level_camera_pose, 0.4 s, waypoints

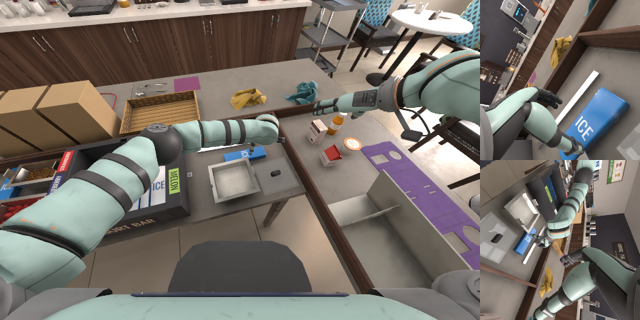R 259 293 348, 12 82 56, -98 0 21, 81, tips 13 -10 103, 18 89 104, 3 90 105. L 32 525 432, -17 98 -5, 25 0 -97, 72, tips 12 3 105, 20 -81 106, 5 -81 105. Base. Head 0 50. Camera 607, 0 83 56, 100 0 0
R565573337512582556402500521081t500500500i500500500m500500500 L508631358483598495525500403072t500500500i500500500m500500500 B500500500 E500500

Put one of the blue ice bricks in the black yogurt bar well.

L508649358484599496526500404072
